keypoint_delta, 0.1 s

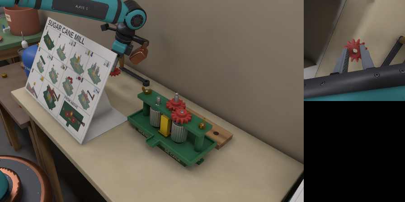R -136 500 950, -35 94 1, 12 4 99, 27. Base. Camera 591, 2 57 82, 100 -4 0

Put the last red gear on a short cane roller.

R533473444504502524497500471 B500500500
